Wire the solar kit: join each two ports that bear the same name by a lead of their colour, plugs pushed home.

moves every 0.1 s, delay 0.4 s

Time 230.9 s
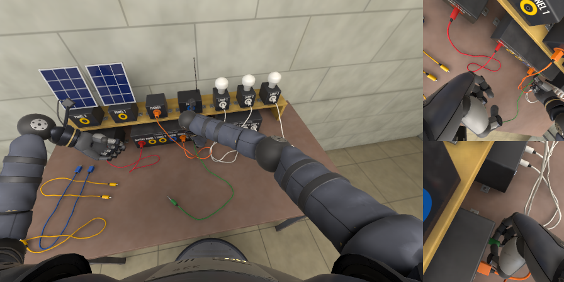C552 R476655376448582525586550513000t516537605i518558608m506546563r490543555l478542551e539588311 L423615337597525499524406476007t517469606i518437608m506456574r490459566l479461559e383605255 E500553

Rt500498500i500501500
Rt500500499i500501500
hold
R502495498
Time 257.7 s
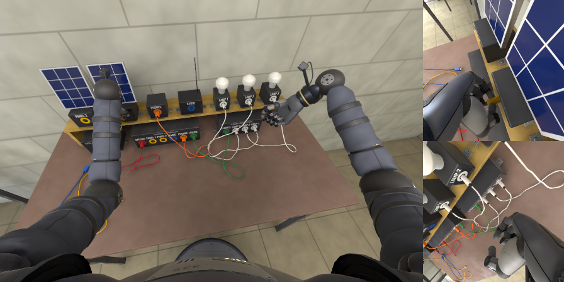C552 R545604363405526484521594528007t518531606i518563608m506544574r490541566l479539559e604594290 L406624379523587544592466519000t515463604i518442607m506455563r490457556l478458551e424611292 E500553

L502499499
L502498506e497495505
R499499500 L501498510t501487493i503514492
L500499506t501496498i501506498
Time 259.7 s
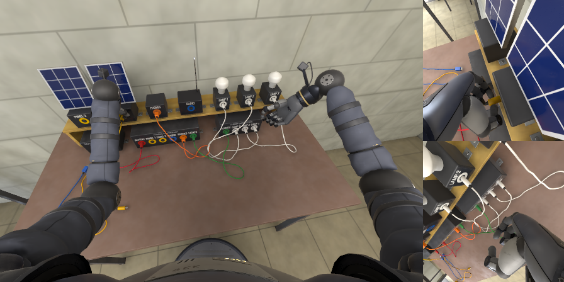C552 R545604363405526483521594527007t518531606i518563608m506544574r490541566l479539559e604594288 L405621377523587544592466519006t518468605i518439607m506455563r490457556l478458551e422611290 E500553

L495513449498508506500t500501501m500500506l500501502e496523453
L494514451498508507500r500500504l500500502
L486519456498509508500r500500502
L477526464499509507500m500500501r500500502l500500502
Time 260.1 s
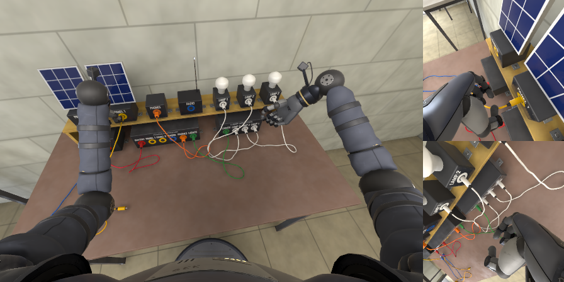C552 R545604363405526483521594527007t518531606i518563608m506544574r490541566l479539559e603593289 L403617363521589541595471514007t518469605i518437607m506457568r490458559l479460554e418616283 E500553

L469531476499508507500
L464533485499508507500l501500502
L464535485499508507500
L468536481500508507500e487494455
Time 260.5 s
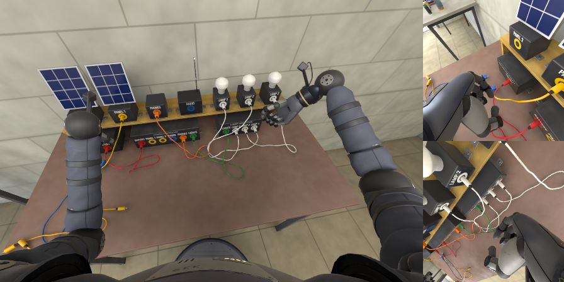C552 R545605363405526483520594527007t518531606i518563608m506544574r490541566l479539559e603594289 L398625341515592536599483500008t518470606i518437608m506457573r490459565l478460557e413625255 E500553

L475534479500507506500l500501501
L482530480500506505500
L490525487501503504500l500500501
L497520495501502502500
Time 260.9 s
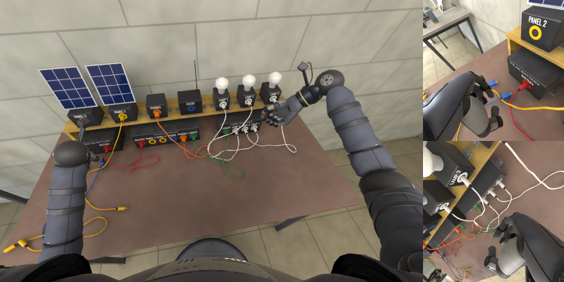C552 R545605363405526483521594527007t518531606i518563608m506544574r490541566l479539559e604594288 L383639333510594534599493488008t518470606i518437608m506457574r490459566l479460559e407624236 E500553

L500511499
L500504500
hold
hold
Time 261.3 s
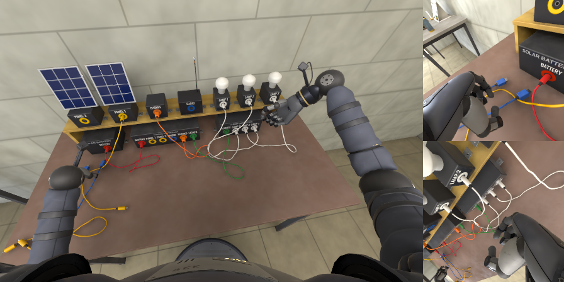C552 R545604363405526483521594527007t518531606i518563608m506544574r490541566l479539559e604594289 L376652326507594534598500481008t518470606i518437608m506457574r490460566l478461560e407622225 E500553

L501503506500497500500
L501507512501494500500
L502510515502493500500
L502512514502493500500
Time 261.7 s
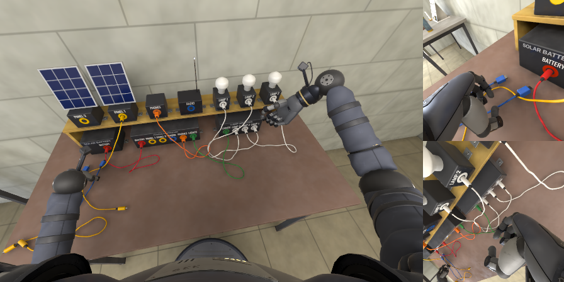C552 R545604363405526483521594527007t518531606i518563608m506544574r490541566l479539559e604594289 L376653326507594534598500480008t518470606i518437608m506457574r490460566l479461560e407622225 E500553

L501512510
L500510505501498500500e501501504
L500507501
L500504500
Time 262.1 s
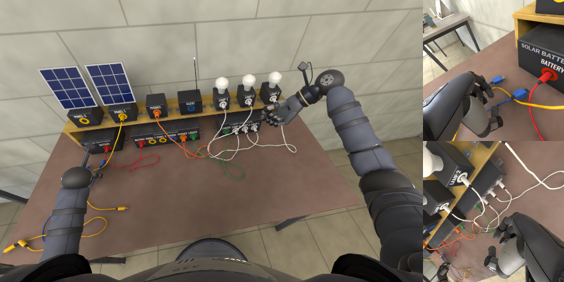C552 R545604363405526483521594527007t518531606i518563608m506544574r490541566l479539559e603594288 L377657331504593536599500488008t518470606i518437608m506457574r490460566l479461560e412625231 E500553

L500502500
hold
hold
Lt500496500i500504500
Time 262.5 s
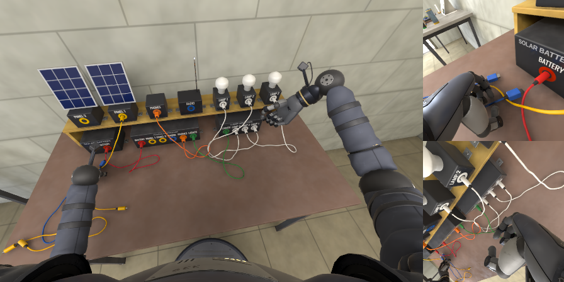C552 R545604363405526483521594527007t518531606i518563608m506544574r490541566l479539559e604594289 L377661333503593537600500491008t518470606i518437608m506457574r490460566l479461560e412626233 E500553

Lt500495500i500505500
Li500505500
Li501505500
Lt500498500i501505500
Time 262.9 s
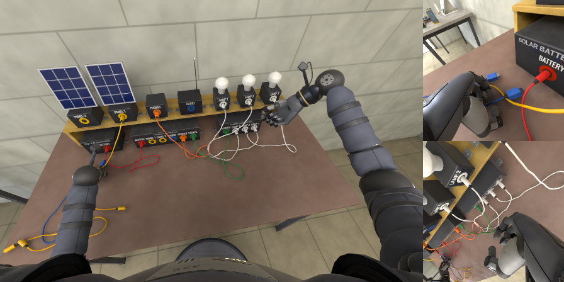C552 R545604363405526483521594527007t518531606i518563608m506544574r490541566l479539559e603594289 L377661333503593537600500491008t518470606i518437608m506457574r490460566l479461560e412626233 E500553

Lt500498500i501505500
Lt500498500i500505500
Lt500497500i500505499
Lt500497500i501505499
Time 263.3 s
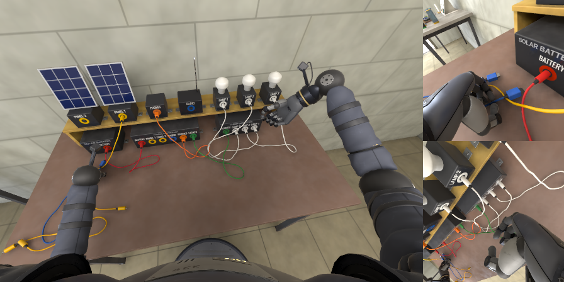C552 R545604363405526483521594527007t518531606i518563608m506544574r490541566l479539559e603594289 L377661333503593537600500491000t518465606i519444608m507457574r490460566l479461560e412626233 E500553

Lt500495499i501505498
Lt500498499i500501499
Lt500496497i500504497r500500499l500500499
Lt501492496i502508495m500500497r500500497l501500497
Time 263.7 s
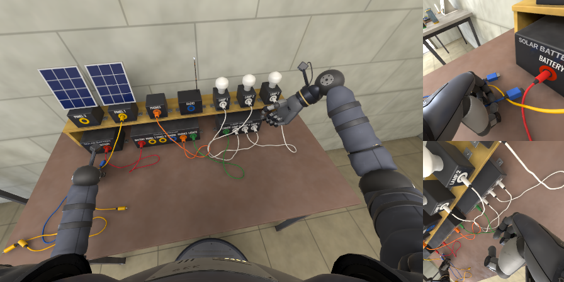C552 R545604363405526483521594527007t518531606i518563608m506544574r490541566l479539559e604594289 L377661333503593537600500491000t518463607i519448609m507457574r490460566l479461560e412626233 E500553

Lt501490494i502511493
Lm500500497r500500497l501499497
Lm500500497r500500497
Lt500490495m500500497l500500498
